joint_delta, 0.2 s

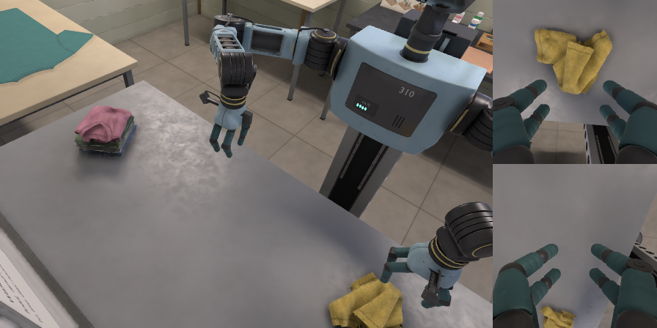R joints 90 64 -77 113 -86 100 40, 437 -259 222, 4 1 -100, -99 -17 -4, 40, tips 19 -28 131, 19 28 131, -19 28 131, -19 -28 131. L joints 86 61 -79 110 -89 97 -35, 448 256 180, 0 0 -100, 11 -99 0, 69, tips 18 43 131, 19 -43 131, -19 -43 131, -19 42 131. Torso joints 680. Base. Camera 883 108 787, -56 -38 -74, -64 77 9

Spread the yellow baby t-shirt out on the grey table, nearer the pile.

R502438499528514504642501t500500500i500500500m500500500r500500500 L504474500459497505480501t500500500i500500500m500500500r500500500 B500500500
